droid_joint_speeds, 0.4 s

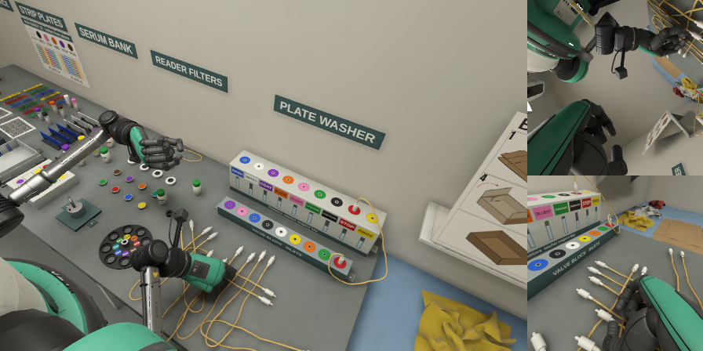R joints -2 0 -46 108 -48 -100 123, 374 -49 20, 47 12 -88, 20 -98 -2, 7, tips 18 31 107, 18 62 108, 7 43 74, -10 40 66, -21 39 59. L joints 21 33 -10 94 129 -82 -167, 465 109 278, 54 -84 10, 84 54 0, 6, tips 17 -32 106, 18 -62 108, 6 -44 74, -10 -40 66, -21 -39 59. Torso joints 352. Base. Camera 77 -306 754, 63 32 -70, 51 -86 7

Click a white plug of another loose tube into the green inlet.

[-0.03, 0.08, -0.01, 0.00, 0.05, 0.13, -0.03, 0.93, 0.000, 0.000, 0.000, 0.000, 0.000, 0.000, 0.000, 0.000, 0.000, 0.000, 0.000, 0.000, 0.000, 0.000, 0.000, 0.00, 0.00, 0.00, 0.00, 0.00, 0.00, 0.00, 0.94, 0.000, 0.000, 0.000, 0.000, 0.000, 0.000, 0.000, 0.000, 0.000, 0.000, 0.000, 0.000, 0.000, 0.000, 0.000, 0.000, 0.000, 0.000, 0.000]
